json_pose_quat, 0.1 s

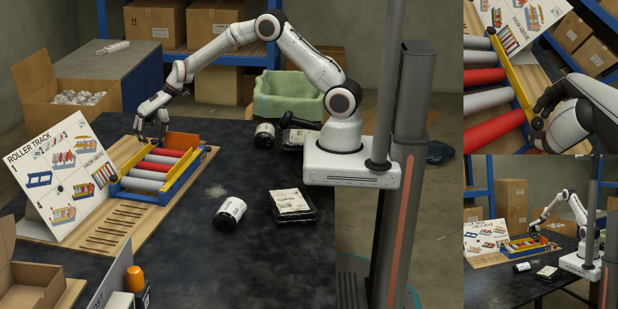R 777 -95 92, 0 0 -100, 91 42 0, 36, tips 22 38 177, 34 95 178, 9 96 178, -14 57 93, -31 55 85. Base. Camera 206 1901 977, 12 -90 -42, -99 -13 0
{"arm": {"position": [0.777, -0.095, 0.092], "rotation": [0.001, -0.537, -0.844, -0.001], "gripper": 0.036, "thumb": [0.022, 0.038, 0.177], "index": [0.034, 0.095, 0.178], "middle": [0.009, 0.096, 0.178], "ring": [-0.014, 0.057, 0.093], "little": [-0.031, 0.055, 0.085]}, "base": [0.000, 0.000, 0.000]}

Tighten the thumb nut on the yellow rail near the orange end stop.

{"arm": {"position": [0.777, -0.095, 0.093], "rotation": [0.002, -0.538, -0.843, -0.002], "gripper": 0.034, "thumb": [0.021, 0.040, 0.177], "index": [0.034, 0.092, 0.178], "middle": [0.009, 0.094, 0.178], "little": [-0.030, 0.055, 0.085]}, "base": [0.000, 0.000, 0.001]}
